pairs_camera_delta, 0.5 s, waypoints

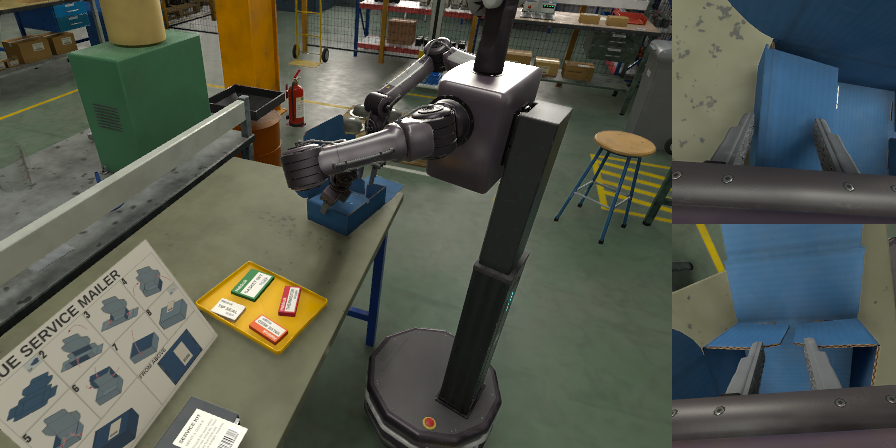R 110 -169 1629, -13 76 63, 80 46 -38, 39. L -21 -66 1478, -24 46 85, 56 -65 51, 58. Base. Camera 1742, 3 -82 -58

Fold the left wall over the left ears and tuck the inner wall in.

R: position x=+1 y=+6 z=+6 rotation rx=-0.4 ry=+0.2 rz=-0.6 grip=+1 | L: position x=-13 y=+34 z=+30 rotation rx=-14.7 ry=-6.1 rz=+8.0 grip=-22 | base forward=+0 left=+0 turn_left=+0.0
